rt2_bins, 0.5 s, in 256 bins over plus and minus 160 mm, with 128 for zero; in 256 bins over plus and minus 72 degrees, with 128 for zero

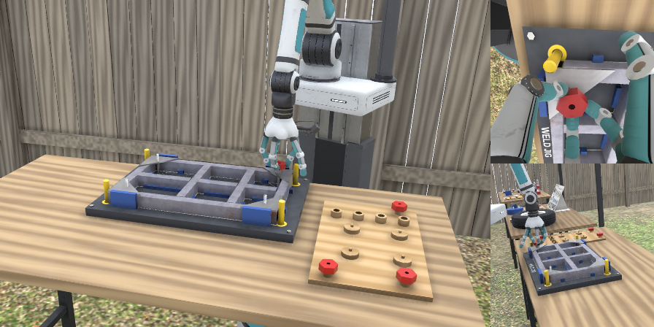R 378 56 74, 0 0 -100, 88 -48 0, 32, tips 0 -23 146, 88 -28 145, 14 19 146, -15 21 146, -94 -31 144. Base. Camera 1562 786 597, -76 -55 -35, -59 80 2

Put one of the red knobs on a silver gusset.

0 130 127 128 127 128 27 227 128 128 128 128 128 128 128 128 128 128 128 128 128 128 128 128 128 128
